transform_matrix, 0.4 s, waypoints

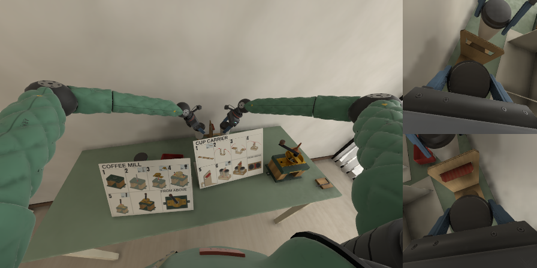R 832 -277 158, 7 53 -85, 99 -13 0, 82. L 827 -109 177, 12 -51 -85, -97 -24 1, 82. Base. Camera 150 -16 796, 70 -10 -70, -14 -99 0
right matrix: 0.114 0.991 0.067 0.832 0.839 -0.132 0.528 -0.277 0.532 -0.004 -0.846 0.158; gripper: 0.082
left matrix: 0.203 -0.972 0.121 0.827 -0.824 -0.236 -0.515 -0.109 0.529 0.005 -0.849 0.177; gripper: 0.082
base: 0.000 0.000 0.000

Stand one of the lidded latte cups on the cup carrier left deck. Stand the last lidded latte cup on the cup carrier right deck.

right matrix: 0.073 0.996 0.050 0.834 0.843 -0.089 0.531 -0.263 0.533 0.004 -0.846 0.159; gripper: 0.070
left matrix: 0.178 -0.978 0.112 0.835 -0.828 -0.211 -0.519 -0.107 0.531 -0.001 -0.847 0.158; gripper: 0.070
